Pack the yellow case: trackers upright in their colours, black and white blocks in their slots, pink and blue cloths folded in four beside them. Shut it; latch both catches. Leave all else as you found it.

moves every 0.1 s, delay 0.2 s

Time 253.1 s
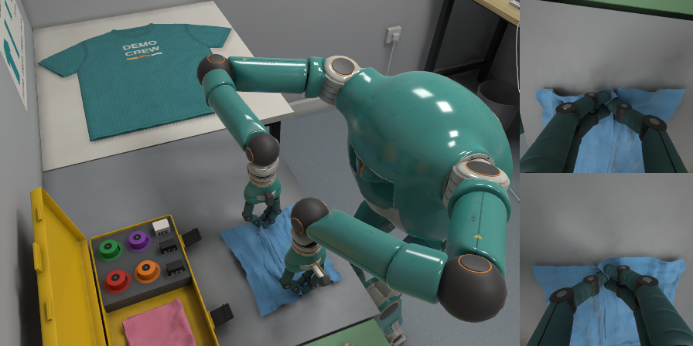C544 R503723437499600500591501542000t500493645i512504646m488503646e473660506 L523724391500600500409500459000t500510645i512498646m488500646e575645340

R500491500500501500500 L500492500
R500490500 L500490500
R500489500 L500489500
R500488500 L500488500
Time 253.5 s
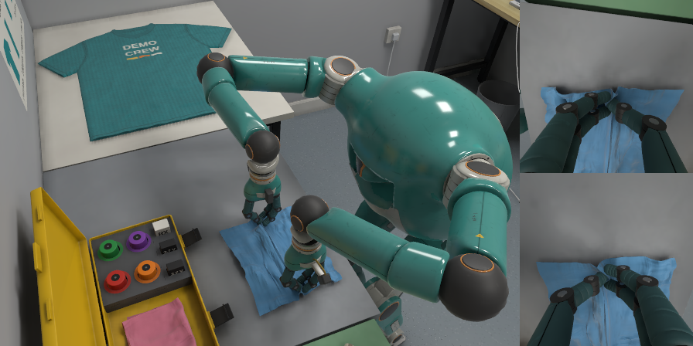C544 R503720437499600500591500541000t500493645i512504646m488503646e473658506 L523721391500600500409500459000t500510645i512498646m488500646e576644340

R500486501500501499500 L501487500500501500500
R501485501 L501487500
R502484501 L501485500
R502484501 L501484500
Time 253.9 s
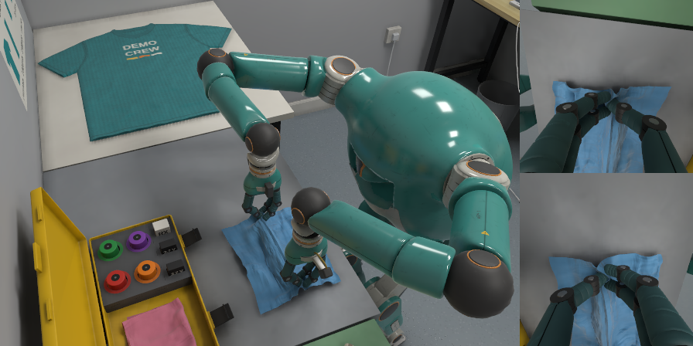C544 R503715437500600500591500540000t500493645i512504646m488503646e473655507 L523715391500600500409500459000t500510645i512498646m488500646e578642340

R503483501 L501484500
R504483502500501500500 L502484500500501499500
R505483502 L503483501
R506483503500501500500 L505483502499501500500e505490502
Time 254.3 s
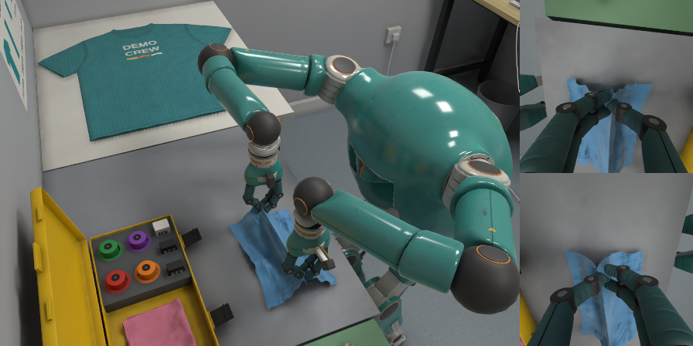C544 R504707438500600500592500540000t500493645i512504646m488503646e474651507 L524708391500600500408500460000t500510645i512498646m488500646e579639341

R508483504 L507483503e507489502
R510483504500501500500e504486500 L508483503500501500500
R511484504 L509484503
R511484504501501500500 L509484503500501500500
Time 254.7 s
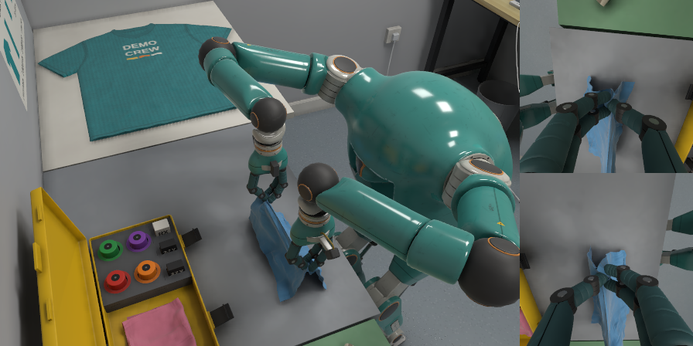C544 R507700439500600500592500539000t500493645i512504646m488503646e475647507 L526701392500600500408500461000t500510645i512498646m488500646e582635341

R511487505501501500500 L510486504
R511489505500501500500 L510488504500501500500
R512493505500501499500 L510491504500501500500
R512495504500501499500 L510494504500501499500
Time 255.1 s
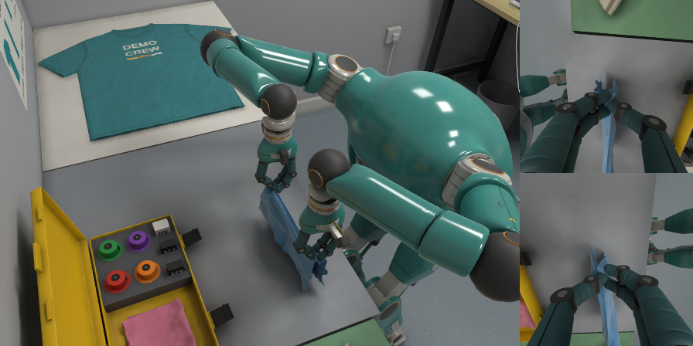C544 R512693441500600500593500538000t500493645i512504646m488503646e477642507 L531694394500600500407500462000t500510645i512498646m488500646e585633341

R510497503500501500500 L510497503500501499500
R508498503500501500500 L508498503500501500500
R507499503 L506498502
R504499502 L503499501
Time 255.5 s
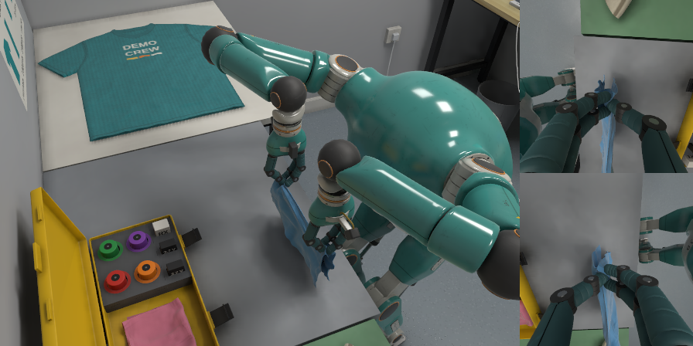C544 R517691443500600500593500536000t500493645i512504646m488503646e477641507 L535692395500600500407500464000t500510645i512498646m488500646e587632341

L501500501
R500500500
L500500500
hold
